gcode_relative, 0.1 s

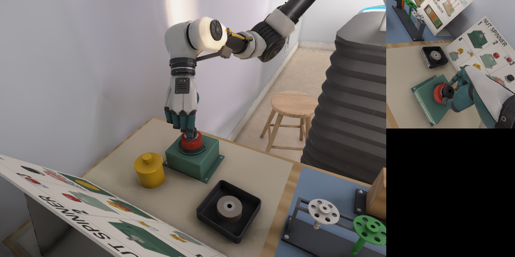R 527 -341 117, 0 -2 -100, 81 59 -1, 22, tips 15 21 124, 15 73 125, 6 43 74, -10 41 66, -22 40 59. Base. Camera 861 -9 486, -57 -55 -61, -65 76 -8

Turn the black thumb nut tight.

G91 G1 X0.0 Y0.0 Z0.0 A-0.2 B0.1 C11.2 S22.3
